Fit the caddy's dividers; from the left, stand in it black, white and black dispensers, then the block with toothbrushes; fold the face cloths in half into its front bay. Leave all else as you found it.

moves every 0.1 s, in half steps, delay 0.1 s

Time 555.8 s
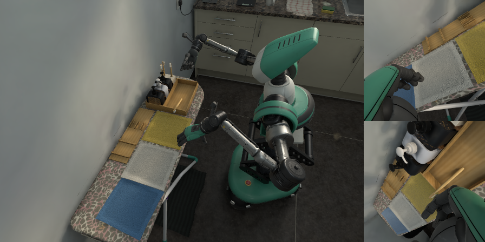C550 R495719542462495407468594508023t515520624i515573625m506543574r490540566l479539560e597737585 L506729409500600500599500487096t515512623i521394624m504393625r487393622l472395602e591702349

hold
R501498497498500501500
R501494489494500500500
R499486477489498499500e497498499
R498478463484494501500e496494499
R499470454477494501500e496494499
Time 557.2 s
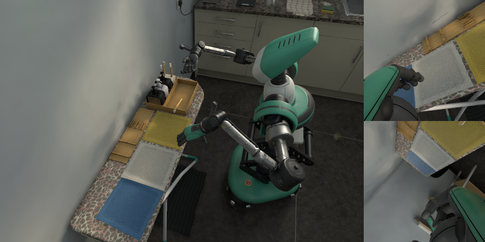C550 R496697514467446423479584450023t515520624i515573625m506543574r490540566l479539560e593734584 L506729409500600500599500487096t515512623i521394624m504393625r487393622l472395602e591701349

R487470447438498453500e487490494
R479484454439500444500e487488494
R470506459443504437500e487488494
R464526461445506430500e487486494
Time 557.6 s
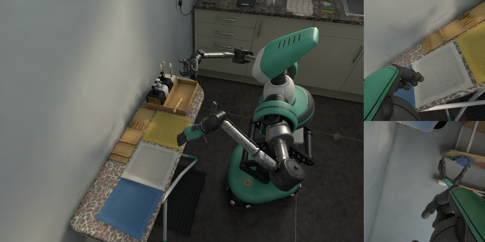C550 R492690503448431450503557418023t515520624i515573625m506543574r490540566l479539560e590731582 L506729409500600500599500487096t515512623i521394624m504393625r487393622l472395602e591702349

R460546461452510425500e485482492
R463566459462514422500e484478490
R473580456472518421500e482472491
R489592453484522421500e480466490
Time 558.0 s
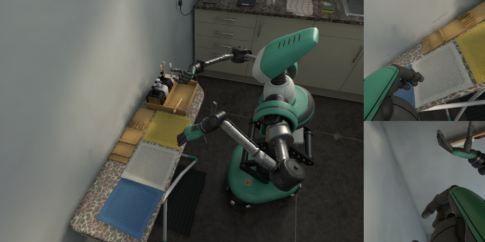C550 R482703496410461479516515402023t515520624i515573625m506543574r490540566l479539560e586726580 L506729409500600500599500487096t515512623i521394624m504393625r487393622l472395602e591701349

R509600451501522426500e477460487
R529596453518520433500e478452484
R549592458533516441500e477446480
R567586467543512446500e479444482
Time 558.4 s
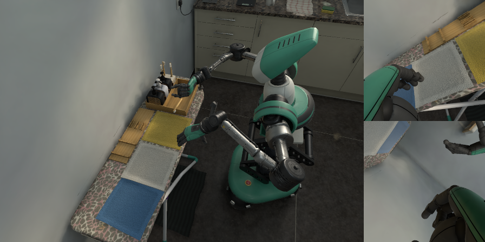C550 R483722487400504493507510401023t515520624i515573625m506543574r490540566l479539560e583721578 L506729409500600500599500487096t515512623i521394624m504393625r487393622l472395602e591702349

R580582480549506452500e484444482
R587574494555502456500e485444480
R593566507558498460500
R595558519557496462500
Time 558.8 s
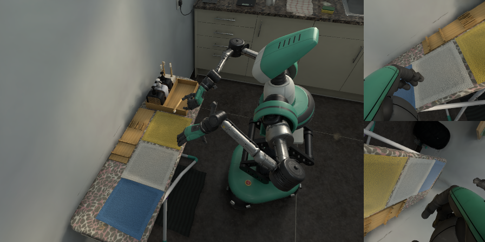C550 R501743484409541508512544411023t515520624i515573625m506543574r490540566l479539560e579707573 L506729409500600500599500487096t515512623i521394624m504393625r487393622l472395602e591702349

R592548529556496465500
R586538537554494467500
R581528541551492470500
R573520541544494475500e498462482
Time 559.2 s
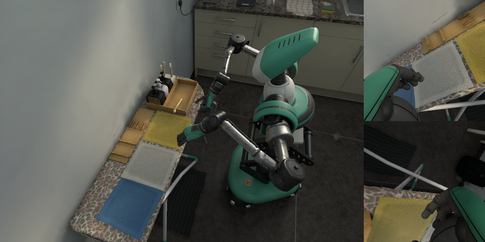C550 R519752489419555522528568432023t515520624i515573625m506543574r490540566l479539560e577701571 L506729409500600500599500487096t515512623i521394624m504393625r487393622l472395602e591702349

R561512537539494477500
R549506532532496481500
R539504527525496486500
R525502519518498490500
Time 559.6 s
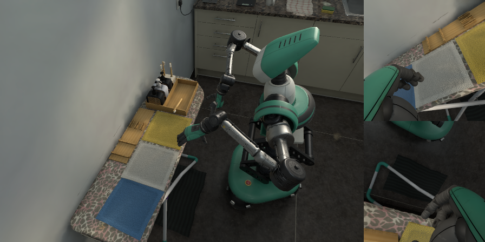C550 R533755498427560534543578455023t515520624i515573625m506543574r490540566l479539560e577695568 L506729409500600500599500487096t515512623i521394624m504393625r487393622l472395602e591701349

R514500510511498494500
R506498504505500496500
hold
hold
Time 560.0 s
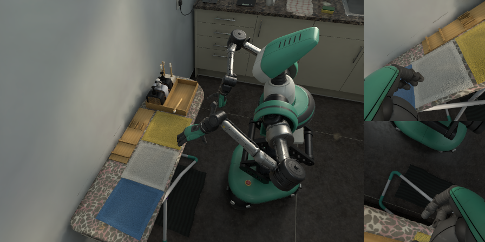C550 R537755501430560539548580463023t515520624i515573625m506543574r490540566l479539560e577693567 L506729409500600500599500487096t515512623i521394624m504393625r487393622l472395602e591701349

hold
hold
hold
B503501500
B509504500
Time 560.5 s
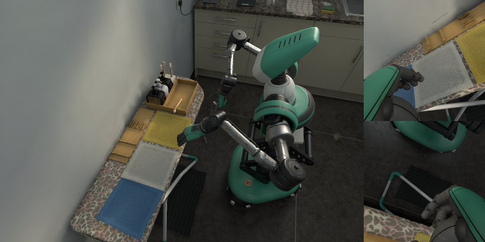C550 R537755501430560539548579463023t515520624i515573625m506543574r490540566l479539560e577693567 L506729409500600500599500487096t515512623i521394624m504393625r487393622l472395602e591701349

B517507500
R493502498500500500500 B524509500
B529512500
R498502501 B533514500
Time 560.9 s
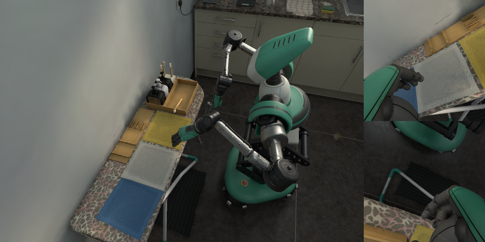C550 R528755500430560539548580463023t515520624i515573625m506543574r490540566l479539560e570693566 L498729409500600500599500487096t515512623i521394624m504393625r487393622l472395602e585701349

B537515500
B540515500
B540516500
B539516500
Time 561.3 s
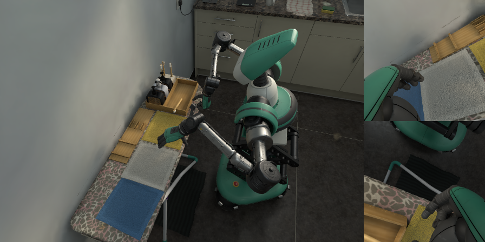C550 R509756499430560539548580463023t515520624i515573625m506543574r490540566l479539560e550693565 L479729407500600500599500487096t515512623i521394624m504393625r487393622l472395602e564701347

B537515500
B533513500
B528511500
R503498501 B522509500
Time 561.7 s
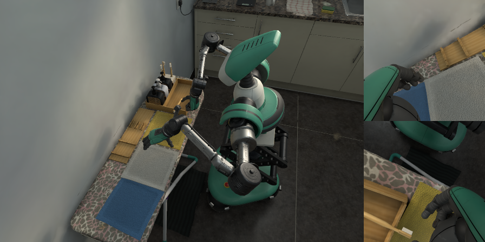C550 R495756497430560539548580463023t515520624i515573625m506543574r490540566l479539560e538693564 L465730406500600500599500487096t515512623i521394624m504393625r487393622l472395602e552701346

B515506500
B507503500
hold
hold
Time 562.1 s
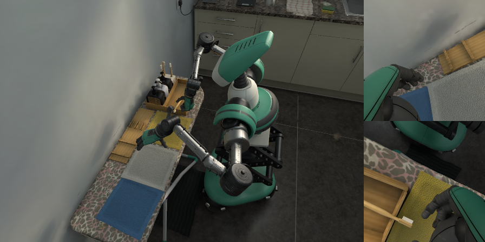C550 R490756497430560539548579463023t515520624i515573625m506543574r490540566l479539560e530693563 L459730406500600500599500487096t515512623i521394624m504393625r487393622l472395602e545701346

hold
hold
R497506499
R498512501t500504500i500497500
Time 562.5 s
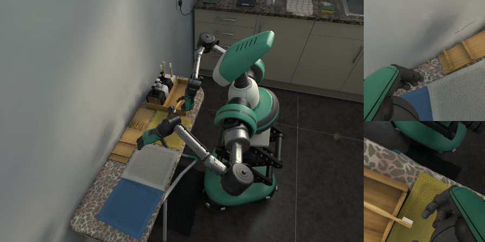C550 R490756497430560539548580463023t515520624i515573625m506543574r490540566l479539560e530693563 L459729406500600500599500487096t515512623i521394624m504393625r487393622l472395602e545701346

R498518501500502500500t501509499i501493499m500500497r500500498l500500498
R496524501t500502500i500499500m500501500r499500500l501500500
R492528501500504500500t500498500m500500501r500500501
R492532501t499497501i499502501r500500501l500500501
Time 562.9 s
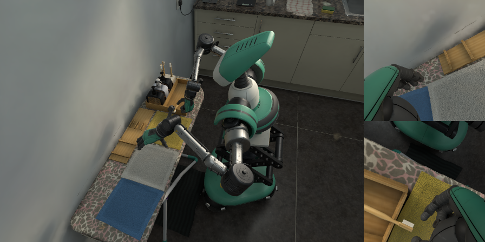C550 R489761497431560540547580462018t515524624i516571625m506544574r490540566l479539559e529696563 L460729406500600500599500487096t515512623i521394624m504393625r487393622l472395602e545701346

R490530501
R489528504498502501500t500501500i500498500
R485524507
R486520509500500500500
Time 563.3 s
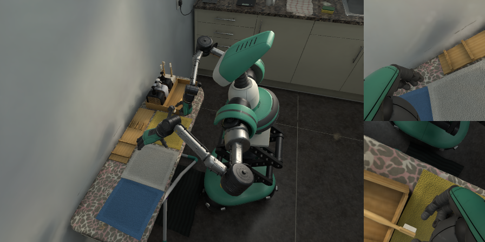C550 R487767498431560541547579461019t515523625i515571626m506543575r490540566l478539560e528699562 L460729406500600500599500487096t515512623i521394624m504393625r487393622l472395602e545701346

R486514509
R490512508
R495506504
hold
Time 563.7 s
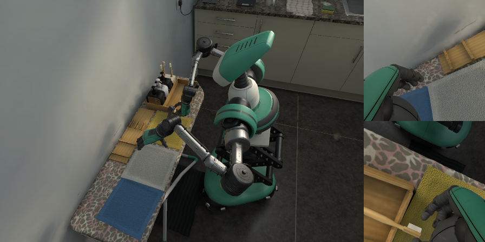C550 R484770500431560541547579461018t515524624i515570625m506543575r490540566l478539560e528701563 L460729406500600500599500487096t515512623i521394624m504393625r487393622l472395602e545701346

hold
R498500501
R496502501t500505499i500495499m500500499r500500499l501500499
R495506504t500502500i500498500r500501500l501500500
R493506504t500503500i500497500r500500499
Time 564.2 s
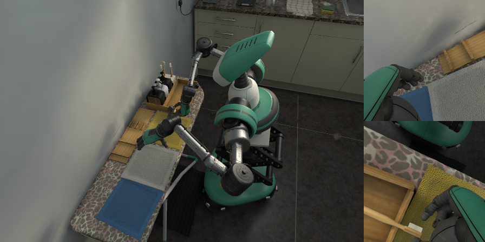C550 R484770500431560541547579461015t515526624i516568625m506543574r490540566l479539559e528701563 L460729406500600500599500487096t515512623i521394624m504393625r487393622l472395602e545701346

R490506508t500500501i499500500r500500501
R490506508t500502500i500497500r500499500
R493506504t501507498i501493498m500500498r500500498l500500498
R496504501t500500499i500499500m500500501r500501500l499500500
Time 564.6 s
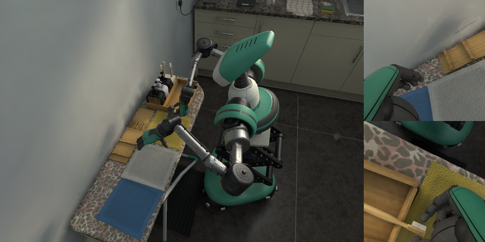C550 R482772501431560541547580461011t515529624i516565625m506543573r490540566l479539559e528702563 L460729406500600500599500487096t515512623i521394624m504393625r487393622l472395602e545701346

R498502501t500498500r500500501l500500501
Ri499504501l500500501
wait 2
R501500502
R499502503t500502500i500498500
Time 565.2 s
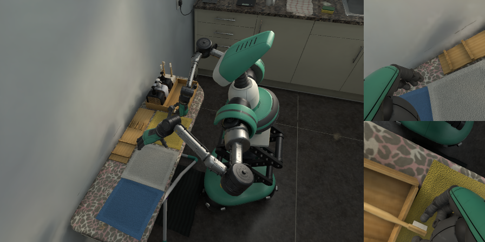C550 R481772501431560541547580461013t515527624i515567625m506543574r490540566l479539560e528702563 L460729406500600500599500487096t515512623i521394624m504393625r487393622l472395602e545701346

Rt500504500i500496500
R500500500i500496500
Rt500504500i500496500
Ri500496500
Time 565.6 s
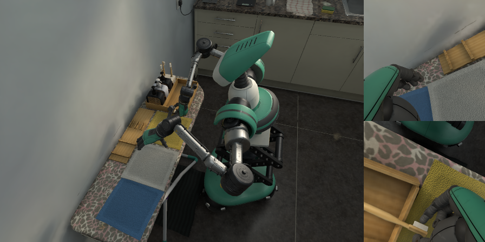C550 R481772502431560541547579461008t515530624i515563625m506543574r490540566l479539560e528702564 L460729406500600500599500487096t515512623i521394624m504393625r487393622l472395602e545701346

Rt500503500i501495500
Rt500503500i501495500
Rt500503500i501495500
Rt500502499i500497499r500500499
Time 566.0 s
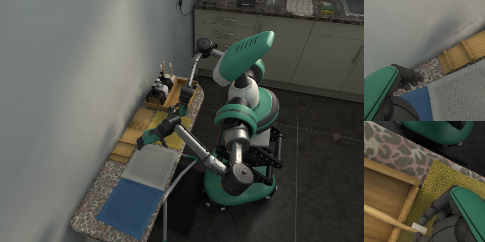C550 R481772502431560541547580461004t515533624i516559626m506543574r490540566l479539560e528702563 L460729406500600500599500487096t515512623i521394624m504393625r487393622l472395602e545701346

Rt500508498i501492497m500500498r500501498l500500498
Rt500508498i501492497m500500497r500500497l501500497
Rt500499501i500501501m500501500r500500501l500500501
Rt500498501i500503501m500500501r500500501l500500501
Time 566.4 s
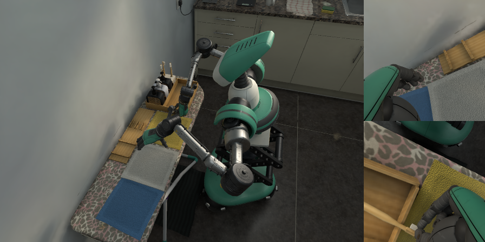C550 R481772502431560541547580461000t516539623i517552623m506543572r490540564l479539558e528702563 L460729406500600500599500487096t515512623i521394624m504393625r487393622l472395602e545701346

Rt500503499i500498499m500500499r500501500l500501500
Rt500500501i500500501m500500501r500500501l500500501
Rt500503501i500499502r500500501
hold
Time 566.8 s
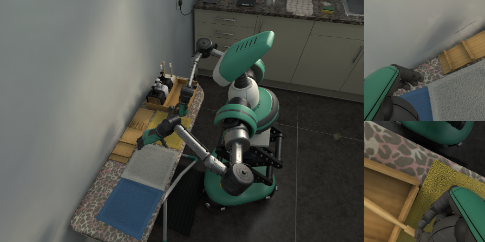C550 R481772502431560541547580461000t515538624i517554625m506543573r490540566l478539559e528702563 L460729406500600500599500487096t515512623i521394624m504393625r487393622l472395602e545701346

Rt500505500i500496499
Rt500504499i501494498l501500500
Rt500508497i501490497m500500498r500500498l501500498
Rt500505498i501494498m500500497r500500497l501500497
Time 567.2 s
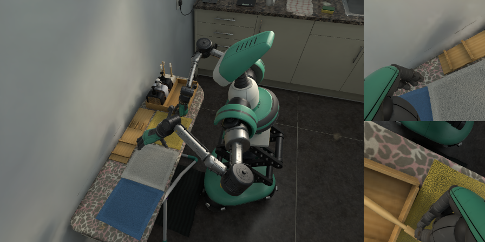C550 R481772502431560541547580461000t515540625i517552626m506544574r490540566l479539560e528702563 L460729406500600500599500487096t515512623i521394624m504393625r487393622l472395602e545701346

Rm500500497
Rm500500497r500500497l500500498
Rm500500497l500501498
Rr500501498
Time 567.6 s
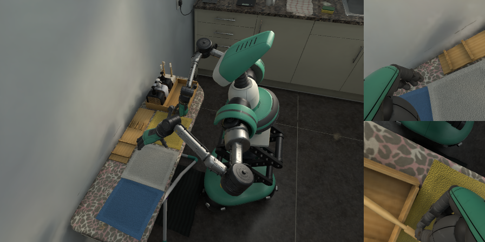C550 R481772502431560541547580461000t515540624i517551625m506544570r490540562l479539556e528702563 L460729406500600500599500487096t515512623i521394624m504393625r487393622l472395602e545701346

Rt500504499
R502498499t500502499i500498499m500500501r499500500l500500501
R506496498t500499499i500502500m500500503r499500502l500500502
R507492496t500496500i499506501m500500505r500501503l500499503
R507490496499500498500t500497500i500505500r500500502e502486499
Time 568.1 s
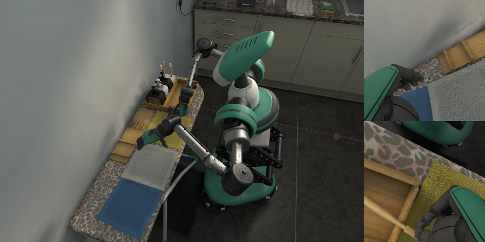C550 R482772501431560541547580461000t515540624i517552625m506544570r490541562l479540556e528702563 L460729406500600500599500487096t515512623i521394624m504393625r487393622l472395602e545701346

R505490496498502494500t500495500i499506500r500500502l500500502e502488499
R501490497496504489500t500498500i500503500l500500501
R497490499493504485500t500496500i499504500
R496488499493504485500r500499501
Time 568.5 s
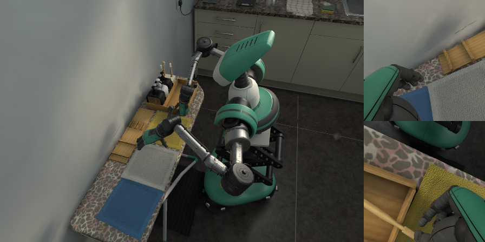C550 R483770501434564541549577460001t515535624i516559626m507544574r490541565l478539559e528701563 L460729406500600500599500487096t515512623i521394624m504393625r487393622l472395602e545701346

R496488499495504485500t500495501i499504500
R496488499495504485500t500498500
R496488499493506485500t500495500i499505500
R496488499493506485500t500499500i500502500
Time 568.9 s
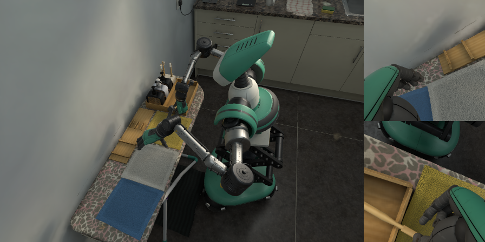C550 R482768500443572539556569455007t515531625i515562626m507544574r490540566l478539559e528702563 L460729406500600500599500487096t515512623i521394624m504393625r487393622l472395602e545701346

R496490499496504487500t500495500i500504500
R497490499496502487500t500498500i500502500
R497492499495502491500t501496500i500504500
R498494501497502492500
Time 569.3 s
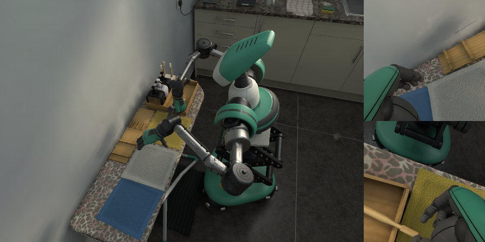C550 R482767500452579538562561450012t515527624i515566626m507544574r490540566l478539559e528703562 L460729406500600500599500487096t515512623i521394624m504393625r487393622l472395602e545701346

R500498500499502496500t500498500
R500498500
hold
hold
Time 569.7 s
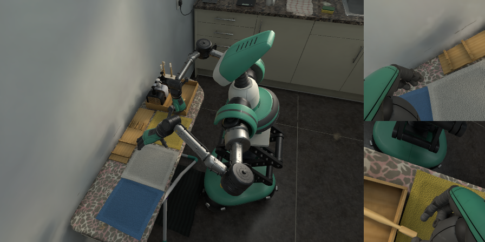C550 R482766500455581537563558448016t515525624i515568626m507544574r490540566l478539559e527703562 L460729406500600500599500487096t515512623i521394624m504393625r487393622l472395602e545701346

hold
R498502501499500498500
R495504504498500494500t500501500i500499500
R492506507496498493500
R490508508495498491500t500502500i500498500
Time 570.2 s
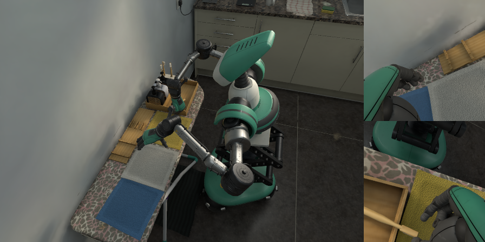C550 R481766500457583536564556448015t515525624i515568626m507544574r490540566l478539559e527704562 L460729406500600500599500487096t515512623i521394624m504393625r487393622l472395602e545701346

R490510509495500491500t500501500i500499500
R490512508495500491500i500499500
R490512508
R492514507499498498500t500501500i500499500
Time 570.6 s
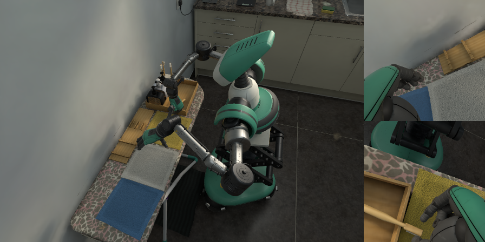C550 R479769502462587532568550446014t515527624i515567626m507544574r490540566l478539559e527706563 L460729406500600500599500487096t515512623i521394624m504393625r487393622l472395602e545701346

R494514506
R494514506i500499500
R496512506
R497508503
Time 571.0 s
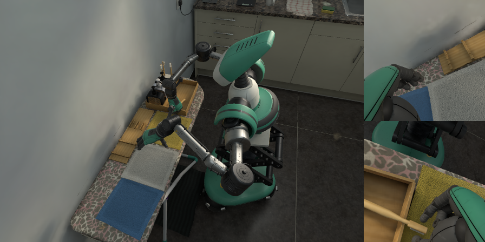C550 R477772503462587532568550447012t515527624i516566626m507544574r490540566l478539559e527708562 L460729406500600500599500487096t515512623i521394624m504393625r487393622l472395602e545701346

hold
R500500500
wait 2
Rt500505500i500494500
hold
Ri500494500
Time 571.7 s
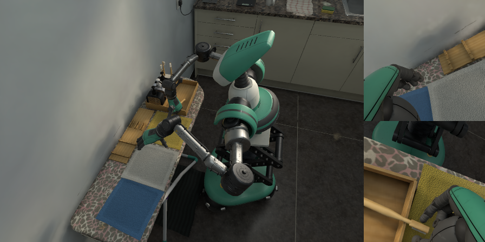C550 R477773504462587532568550447011t515528624i516565626m507544574r490540566l478539559e527709562 L460729406500600500599500487096t515512623i521394624m504393625r487393622l472395602e545701346

Rt500504500i501494500
Rt500504500i501494500
Rt500504500i501494500
Rt500502499i500496498
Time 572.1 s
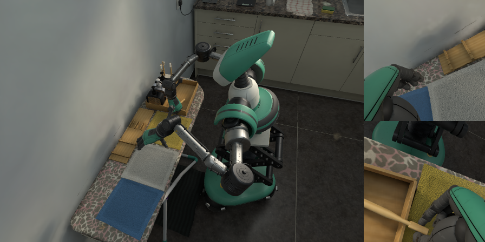C550 R477773504462587532568550447002t515533625i516557626m507544574r490540566l478539559e527709562 L460729406500600500599500487096t515512623i521394624m504393625r487393622l472395602e545701346

Rt500506498i501492497m500500499r500500498l501500499
Rt500509497i501491496m500500497r500500497l501500497
hold
Rt501509497m500500497r500500497l501500497
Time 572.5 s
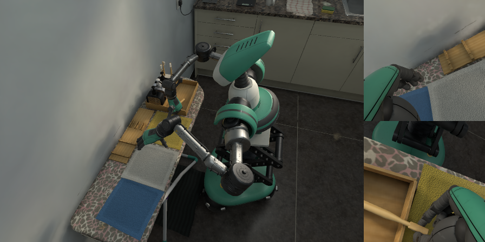C550 R477773504462587532568550447001t515534624i516556625m507544572r490540564l479539557e527709562 L460729406500600500599500487096t515512623i521394624m504393625r487393622l472395602e545701346

Rm500500497r500500497l501501498
Rm500500497l501501498
Rm500500497r500500497l500500498
hold
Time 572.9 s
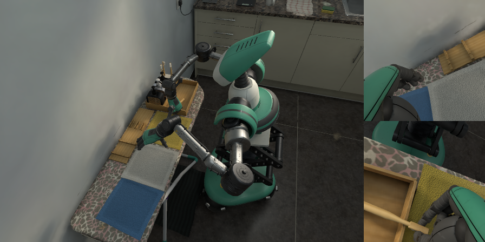C550 R477773504462587532568550447000t515535624i516556625m507544569r490540561l479540555e527709562 L460729406500600500599500487096t515512623i521394624m504393625r487393622l472395602e545701346

Rm500500497r500501497l500500498
hold
R500496500t501510497i502489496m500500497l500501498
R500492500t501511497m500500497r500501499
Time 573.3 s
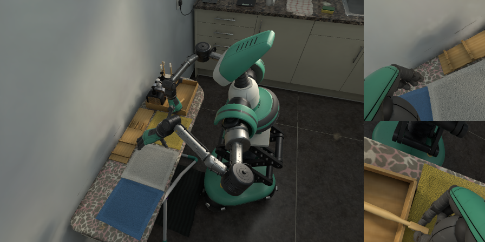C550 R477773504462587532568550447000t515535624i516556625m507544566r490541558l479540552e527709562 L460729406500600500599500487096t515512623i521394624m504393625r487393622l472395602e545701346

R500484500i502488496m500501498r500501499l500501499e500486500
R503478501l500501499
R503474501m500501499r499501499
R503470501
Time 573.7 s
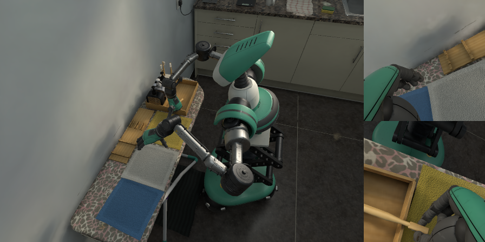C550 R477769504462587532568550447001t515535624i516556626m507545563r490542557l478541551e527706563 L460729406500600500599500487096t515512623i521394624m504393625r487393622l472395602e545701346

R503472503
R503472503
R503476503
R503482501
